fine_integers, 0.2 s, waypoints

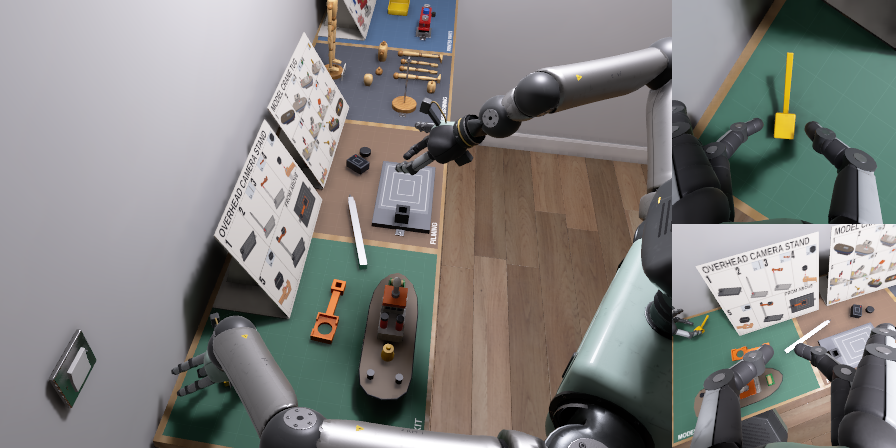R 590 -230 388, 70 11 -70, 17 -99 1, 24, tips 0 -21 145, 23 98 133, 0 20 146, -23 102 129. L 727 228 50, 35 -19 -92, -57 -82 -5, 48, tips 0 34 145, 23 -102 129, 0 -32 147, -23 -100 131. Base. Camera 157 649 1188, 40 -57 -72, -82 -58 1
58989,-23007,38781,-28377,-2441,-11839,2354,0,-2143,14495,2303,9815,13308,0,1981,14600,-2303,10244,12926,72678,22819,5023,28580,-9170,6122,4814,0,3384,14453,2303,-10239,12926,0,-3200,14651,-2303,-10024,13131,0,0,0

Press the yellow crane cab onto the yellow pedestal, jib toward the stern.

59047,-23082,38736,-28384,-2298,-11819,2480,0,-2282,14397,2303,10167,12958,0,2050,14581,-2303,10220,12961,72794,22656,2823,28552,-9118,6072,3485,0,2759,14459,2303,-10222,12989,0,-2364,14652,-2303,-10229,12927,13,-49,-1
